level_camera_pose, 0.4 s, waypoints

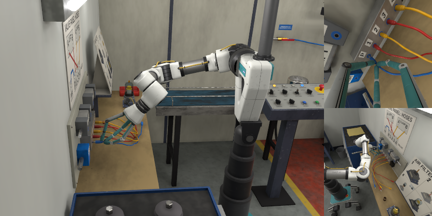R -207 664 1114, -69 72 -9, 71 69 9, 7, tips 0 -18 200, 6 -1 197, -6 -1 197. Base. Camera 1656, 2 41 91, 100 -4 0
R448666528431572491571569509007t500500500i500500500m500500500 B500500500

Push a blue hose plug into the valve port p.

R444665528431572491571569509012t500499501i485497494m516497494
